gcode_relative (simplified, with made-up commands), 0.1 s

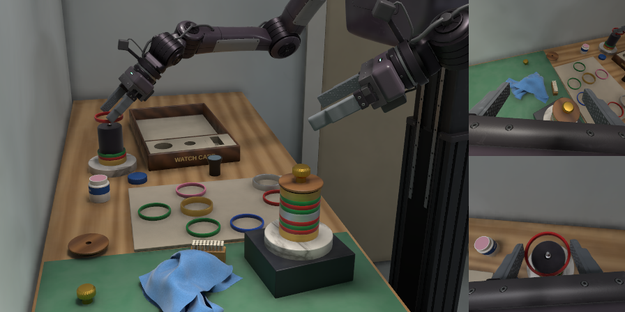R 644 -333 149, 73 -3 -68, -3 -100 0, 69. L 458 332 323, 67 -51 -54, -61 -79 -1, 110. Base. Camera 922 1054 587, -37 -85 -37, -91 40 0

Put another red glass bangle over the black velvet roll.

T1 G91 G1 X-0.2 Y-0.1 Z-7.7 A0.0 B0.0 C0.0 S63.0
